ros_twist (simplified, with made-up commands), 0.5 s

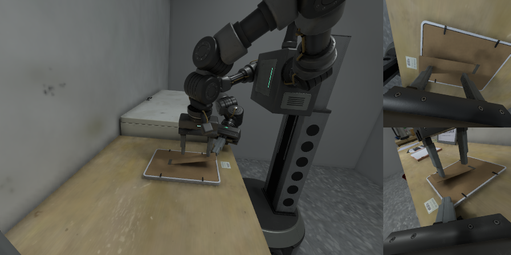R 384 369 27, 41 79 -46, 89 -46 0, 0. L 458 439 58, 0 -17 -99, 100 0 0, 69. Camera 470 936 318, 2 -94 -34, -100 -4 8

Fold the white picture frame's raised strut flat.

right_twist: {linear: {x: 0.000, y: 0.000, z: 0.000}, angular: {x: 0.00, y: 0.00, z: 0.00}}
right_gripper: {position: 0.000}
left_twist: {linear: {x: -0.018, y: 0.000, z: -0.052}, angular: {x: 0.00, y: 0.00, z: 0.00}}
left_gripper: {position: 0.069}
